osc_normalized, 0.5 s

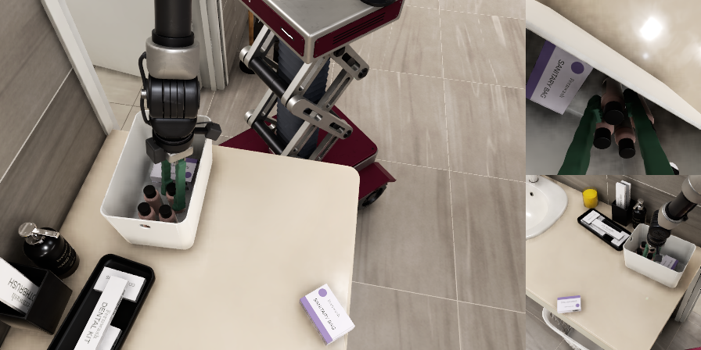R 545 255 59, 20 1 -98, -6 100 0, 29. Camera 644 715 794, -31 -45 -83, -83 56 0

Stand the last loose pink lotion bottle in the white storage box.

[0.002, -0.001, 0.001, 0.002, 0.004, -0.002, 0.09]
